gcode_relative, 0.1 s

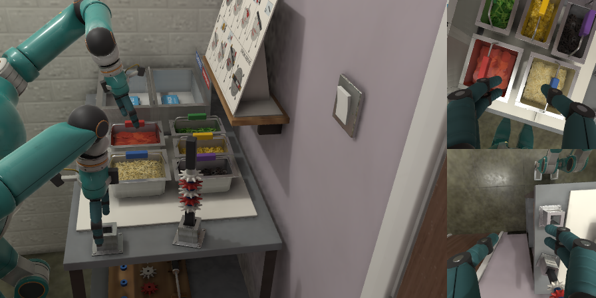R 364 -328 990, 0 0 -100, 0 100 0, 77, tips 0 -47 146, 12 46 147, -12 46 147. L 442 87 1027, 28 9 -96, 25 -97 -2, 64, tips 0 41 146, 12 -40 146, -12 -40 147. Base. Camera 438 -1108 1631, 19 84 -51, 98 -19 5

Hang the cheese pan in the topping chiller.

T1 G91 G1 X0.0 Y0.0 Z0.0 A0.0 B0.0 C0.0 S76.5
T2 G91 G1 X-3.9 Y-19.3 Z-1.5 A-0.1 B-0.7 C-3.7 S64.1
